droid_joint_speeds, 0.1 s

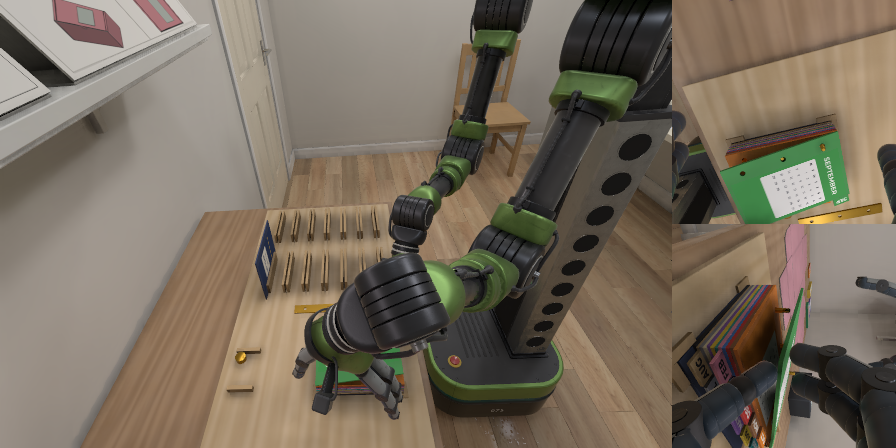R joints -56 19 80 7 -62 -18, 438 385 880, 33 92 -22, 0 23 97, 9, tips 0 -13 144, 12 13 146, -12 12 146. L joints 44 31 95 37 -103 132, 527 558 963, 0 -2 -100, 94 -35 0, 126, tips 0 75 145, 12 -74 147, -12 -74 147. Torso joints 583. Base. Camera 505 800 1452, 4 -79 -62, -100 0 -7

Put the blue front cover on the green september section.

[0.04, -0.13, 0.24, 0.03, -0.24, 0.01, 0.94, 0.000, 0.000, 0.000, 0.000, 0.000, 0.000, 0.000, 0.000, 0.000, 0.00, 0.00, -0.01, 0.00, 0.00, -0.01, 0.00, 0.000, 0.000, 0.000, 0.000, 0.000, 0.000, 0.000, 0.000, 0.000, 0.000, 0.000, 0.000, 0.00]
